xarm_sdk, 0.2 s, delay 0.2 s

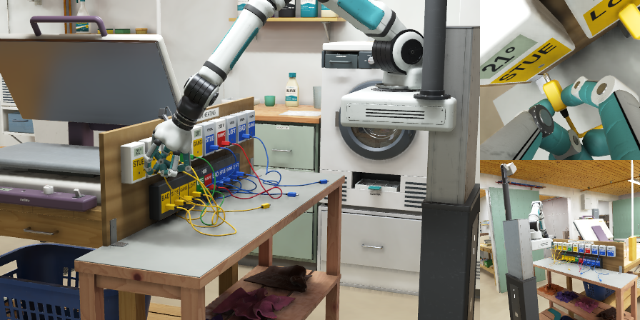R 605 400 183, 55 0 -84, -84 -1 -55, 39, tips 0 28 100, 12 -1 143, 16 22 108, -16 22 108, -12 -3 143. Base. Camera -346 2102 562, 38 -91 -18, -92 -38 0
arm.set_servo_cartesian([605.0, 399.6, 182.7, -146.9, 0.0, -89.5])
arm.set_gripper_position(209)
arm.move_thumb(0.0, 28.4, 100.4)
arm.move_index(11.9, -1.1, 143.1)
arm.move_middle(15.9, 21.8, 107.9)
arm.move_ring(-15.9, 21.8, 108.5)
arm.move_little(-12.3, -3.0, 143.2)
base.move(0.0, 0.0, 0.0)

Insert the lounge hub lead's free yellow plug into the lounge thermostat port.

arm.set_servo_cartesian([616.3, 399.3, 177.1, -148.0, 0.2, -85.3])
arm.set_gripper_position(207)
arm.move_thumb(0.0, 28.3, 100.5)
arm.move_index(-4.2, 0.0, 132.6)
arm.move_middle(16.0, 21.9, 108.1)
arm.move_ring(-15.7, 22.1, 107.7)
arm.move_little(4.4, -1.5, 132.3)
